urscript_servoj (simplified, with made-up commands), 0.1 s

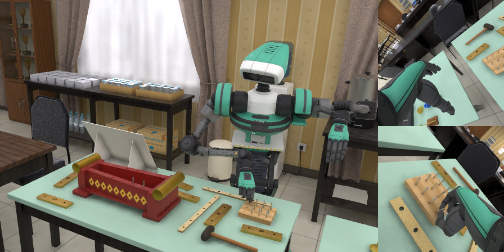R joints 30 32 -61 121 2 -78 58, 408 -18 37, 5 3 -100, 98 18 5, 0, tips 18 37 105, 19 54 108, 6 44 67, -10 40 59, -21 40 54. L joints 59 92 -34 128 86 -68 25, 437 301 320, 0 0 -100, -97 24 0, 96, tips 15 12 123, 21 -106 124, 4 -106 125, -13 -107 122, -28 -104 102. Torso joints 230. Base. Camera 1902 -36 867, -94 -18 -30, -20 98 4
right: servoj([0.5164, 0.5572, -1.0664, 2.1064, 0.0320, -1.3546, 1.0128])
right: rq_move(255)
right: set_thumb([0.018, 0.037, 0.105])
right: set_index([0.019, 0.054, 0.108])
right: set_middle([0.006, 0.044, 0.067])
right: set_ring([-0.010, 0.040, 0.059])
right: set_little([-0.021, 0.040, 0.054])
left: servoj([1.0271, 1.6108, -0.6016, 2.2397, 1.5046, -1.1908, 0.4385])
left: rq_move(0)
left: set_thumb([0.015, 0.012, 0.123])
left: set_index([0.021, -0.106, 0.124])
left: set_middle([0.004, -0.106, 0.125])
left: set_ring([-0.013, -0.107, 0.122])
left: set_little([-0.028, -0.104, 0.102])
set_torso([0.230])
set_base([0.000, 0.000, 0.0000])

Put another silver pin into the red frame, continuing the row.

right: servoj([0.5371, 0.5550, -1.0403, 2.1564, 0.0673, -1.4148, 0.9919])
right: set_thumb([0.018, 0.039, 0.104])
right: set_index([0.019, 0.051, 0.106])
right: set_middle([0.006, 0.044, 0.065])
right: set_ring([-0.010, 0.041, 0.058])
right: set_little([-0.021, 0.041, 0.053])
set_base([0.000, 0.000, -0.0001])
